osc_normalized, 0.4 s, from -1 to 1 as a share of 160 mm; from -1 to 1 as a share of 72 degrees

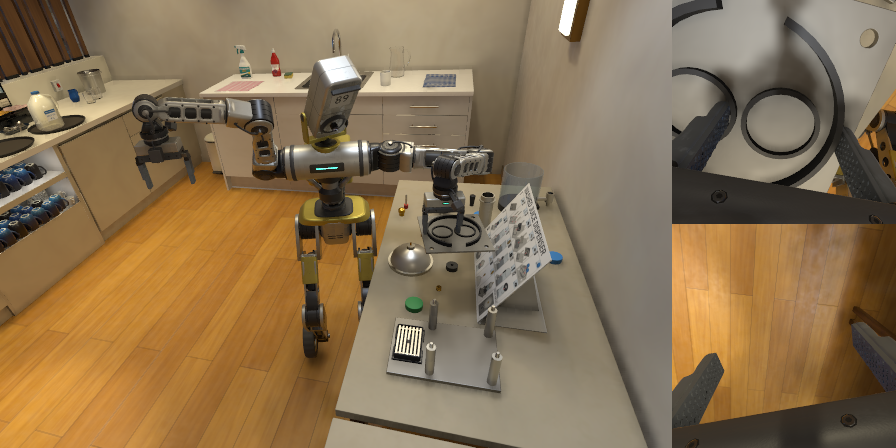R 345 -429 461, 0 0 -100, -10 100 0, 110. L 345 346 237, 0 0 -100, -4 -100 0, 88. Base. Camera 1345 80 941, -83 -5 -55, 0 100 -8

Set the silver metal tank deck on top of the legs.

[0.000, 0.000, 0.000, 0.000, 0.000, 0.000, -1.00, 0.336, 0.015, -0.048, 0.000, 0.003, -0.258, -0.42, 0.000, 0.000, 0.000]
